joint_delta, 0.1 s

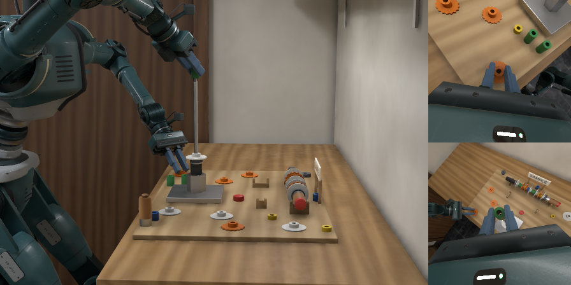R joints 126 33 -107 120 -95 45 50, 448 9 345, 49 51 -71, 72 -70 0, 21. L joints 78 81 -121 122 -132 12 16, 378 254 34, 48 -50 -72, -72 -69 0, 21. Torso joints 360. Base. Camera 608 -1625 453, -7 98 -18, 100 7 0

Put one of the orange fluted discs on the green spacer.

R476497477518436483543480 L498499502499497500503479 B500500500
